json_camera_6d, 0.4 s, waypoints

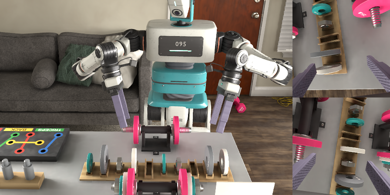R -79 83 1151, 25 96 16, -2 17 -99, 114. L 262 102 1157, -24 96 17, 3 -16 99, 116. Base. Camera 752, 0 -90 -43
{"right": {"position": [-0.079, 0.083, 1.151], "rotation": [0.969, -0.241, -0.058, -0.017, 0.168, -0.986], "gripper": 0.114}, "left": {"position": [0.262, 0.102, 1.157], "rotation": [-0.970, -0.244, -0.015, 0.027, -0.165, 0.986], "gripper": 0.116}, "base": [0.000, 0.000, 0.000]}

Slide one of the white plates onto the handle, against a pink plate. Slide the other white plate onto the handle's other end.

{"right": {"position": [-0.079, 0.116, 1.118], "rotation": [0.971, -0.231, -0.055, -0.021, 0.145, -0.989], "gripper": 0.114}, "left": {"position": [0.311, 0.122, 1.113], "rotation": [-0.970, -0.244, -0.019, 0.017, -0.146, 0.989], "gripper": 0.116}, "base": [0.000, 0.000, 0.000]}
